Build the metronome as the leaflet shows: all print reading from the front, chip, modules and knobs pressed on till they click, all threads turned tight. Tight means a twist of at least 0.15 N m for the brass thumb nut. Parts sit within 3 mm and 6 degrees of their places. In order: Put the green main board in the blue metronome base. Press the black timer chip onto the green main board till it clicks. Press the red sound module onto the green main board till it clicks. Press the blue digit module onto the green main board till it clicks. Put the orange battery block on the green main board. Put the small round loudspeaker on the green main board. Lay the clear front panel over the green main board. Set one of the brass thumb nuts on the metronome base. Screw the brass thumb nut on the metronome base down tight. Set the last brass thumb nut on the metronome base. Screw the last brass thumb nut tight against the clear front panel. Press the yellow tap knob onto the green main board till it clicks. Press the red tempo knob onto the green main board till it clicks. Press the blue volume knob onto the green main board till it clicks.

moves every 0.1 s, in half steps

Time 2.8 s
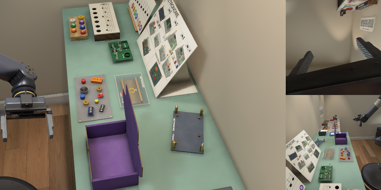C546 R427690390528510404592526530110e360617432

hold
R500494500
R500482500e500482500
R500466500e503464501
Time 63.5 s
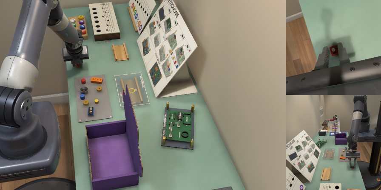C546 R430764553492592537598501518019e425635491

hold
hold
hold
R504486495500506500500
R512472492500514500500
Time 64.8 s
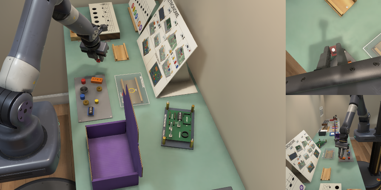C546 R460748544511593536594502467017e435623478

R605478454502534499500
R601480450500532500500
R598484445499532498500
R597486440499532498500
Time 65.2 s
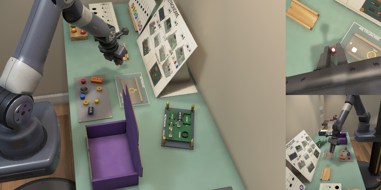C546 R483744534520592532583501445017e443621472

R593486434500532500500
R586488428500532500500
R583490423500532500500
R580492418500532500500
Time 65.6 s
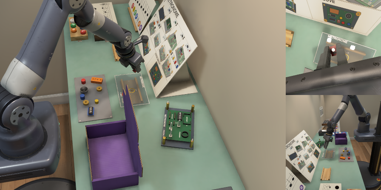C546 R502742519527593527567502426017e451620464

R572494414499532498500
R566496409499534498500
R561498405500534500500
R557498400500534500500
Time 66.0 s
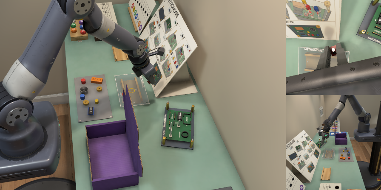C546 R517741500533593519547501412017e457619456

R553500398500534500500
R552502399500536500500
R547504402499538498500
R540504407499538498500
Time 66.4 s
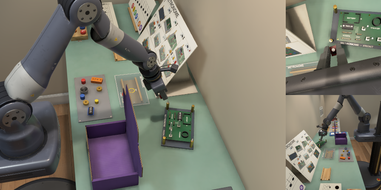C546 R529742479537593510522501402017e463619448

R534506418500538500500
R531508432500538500500
R525510451500534500500
R516512467500530500500
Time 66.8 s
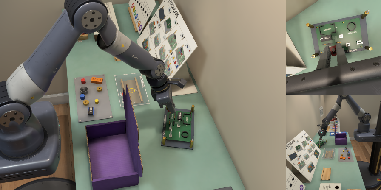C546 R536744465538593499494501400017e467621444

R507528483500518500500
R502544496
R500546500
R498540501
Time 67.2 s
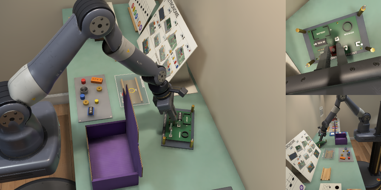C546 R537752463537593496486501401017e472627445

R497524499
hold
hold
hold
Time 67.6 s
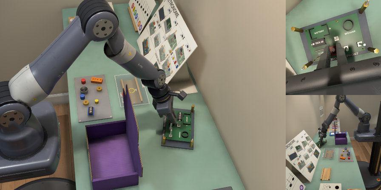C546 R537755463538593496487501401017e473629446

R498504497498502501500
R498508497
R498510497
R499508498
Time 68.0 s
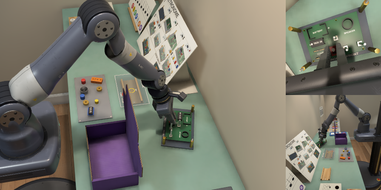C546 R537757463537593495486500401017e474630446

R499506498
R499506498498500501500
hold
hold
R499500498
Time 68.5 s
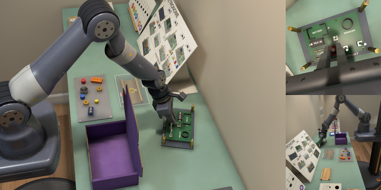C546 R537757463537593494486500401017e474630447

R497494499
hold
hold
R499502498
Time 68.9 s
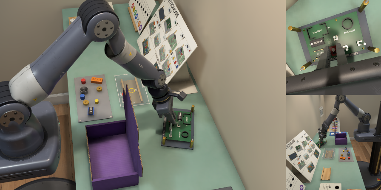C546 R537756463537593494486499401017e474630447

R499506498
hold
R499504498
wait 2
R499512498
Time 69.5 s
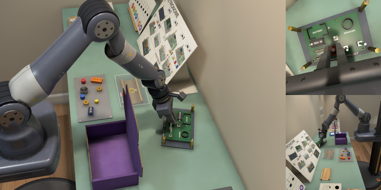C546 R537757463537593494486500401017e474630447

R501518497
R503524498
R503532498
R505538497
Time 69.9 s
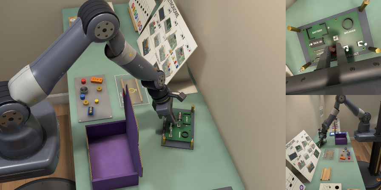C546 R537758463537593494486500401017e475631447

R506540498
hold
hold
hold
hold
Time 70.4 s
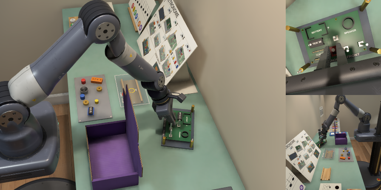C546 R537759463538592494486500401017e475632447

R503524498
R501514497
R499506498
R499498498
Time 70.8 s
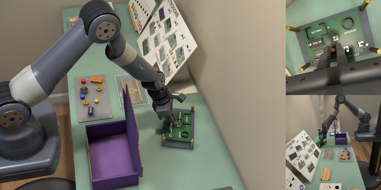C546 R537759463537593494486500401017e475631447

R497492499
R497490499
hold
R498496497
hold
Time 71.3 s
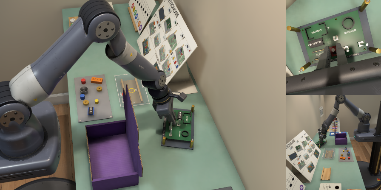C546 R537758463537593494486500401017e474631447

hold
hold
R497500499
R497504499
R497506499
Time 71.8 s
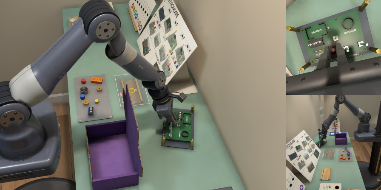C546 R537758463537593494486500401017e474631447

R497504499
hold
hold
R499500498500500500510
R499500498500500500504
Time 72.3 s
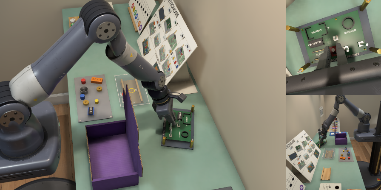C546 R537759463537593494486500401017e475631447

hold
hold
hold
hold
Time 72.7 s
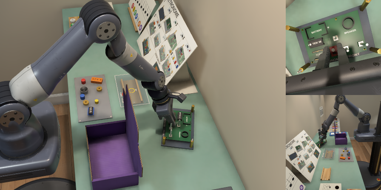C546 R537759463537593494486499401021e475631447

hold
hold
R498480497
R496460501
